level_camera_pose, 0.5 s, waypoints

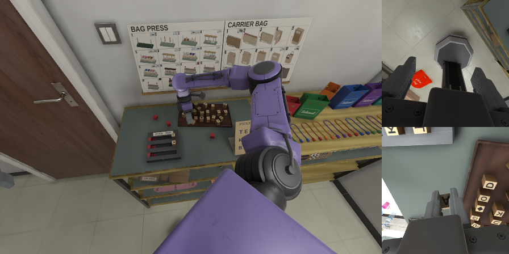R -9 577 515, 16 97 -19, -23 22 95, 17. L -394 281 57, 0 100 0, 69 0 72, 94. Head -46 51. Camera 687, 0 78 63, 100 0 0
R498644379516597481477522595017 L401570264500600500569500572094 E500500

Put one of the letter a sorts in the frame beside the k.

R479643362511584447411532532000
